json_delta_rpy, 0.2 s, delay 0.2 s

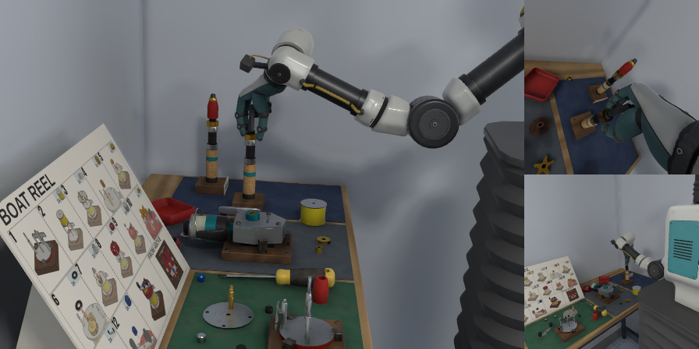R 617 -238 979, 0 0 -100, 74 -68 0, 30, tips 15 24 124, 24 69 125, 6 69 125, -10 40 65, -21 40 58. Base. Camera 368 1145 1334, 15 -94 -31, -98 -17 4

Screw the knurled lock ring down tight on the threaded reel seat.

{"arm": {"position": {"x": 0.2, "y": -0.4, "z": 0.2}, "grip": 0.20, "thumb": {"thumb_x": 0.1, "thumb_y": 1.4, "thumb_z": 0.0}, "index": {"index_x": 0.0, "index_y": 3.1, "index_z": 0.1}, "middle": {"middle_x": 0.0, "middle_y": -1.8, "middle_z": -0.3}}}
